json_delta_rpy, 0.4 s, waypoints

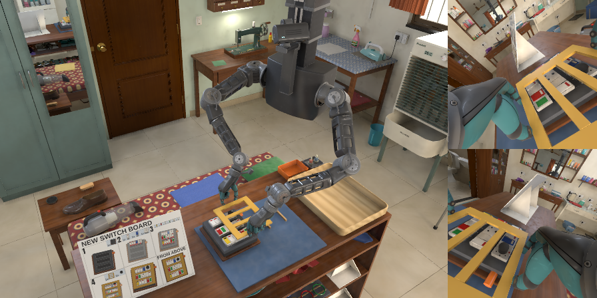R 558 15 108, 7 23 -97, 95 -30 -1, 34, tips 14 13 124, 15 80 125, 6 44 75, -10 41 66. L 626 233 111, -1 0 -100, -95 30 1, 33, tips 15 -13 124, 15 -80 126, 6 -43 74, -10 -40 66. Base. Camera 1585 868 1380, -62 -53 -58, -66 75 0

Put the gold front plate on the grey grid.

{"right": {"position": {"x": 65.5, "y": -10.4, "z": -0.9}, "rotation": {"roll": 0.6, "pitch": -0.4, "yaw": 0.1}, "thumb": {"thumb_x": 6.8, "thumb_y": 0.5, "thumb_z": 0.0}, "index": {"index_x": 1.1, "index_y": -0.1, "index_z": 0.4}, "middle": {"middle_x": -0.2, "middle_y": 0.0, "middle_z": -0.5}, "ring": {"ring_x": 0.0, "ring_y": -0.2, "ring_z": -0.8}}, "left": {"position": {"x": 62.4, "y": -22.0, "z": -2.1}, "rotation": {"roll": 0.0, "pitch": -0.2, "yaw": -0.5}, "grip": 0.34, "thumb": {"thumb_x": 4.6, "thumb_y": -0.2, "thumb_z": 0.3}, "index": {"index_x": 2.0, "index_y": 1.0, "index_z": -1.0}, "middle": {"middle_x": 0.0, "middle_y": 0.0, "middle_z": 0.1}, "ring": {"ring_x": 0.0, "ring_y": 0.1, "ring_z": 0.0}}, "base": {"forward": 0.0, "left": 0.1, "turn_left": 0.0}}
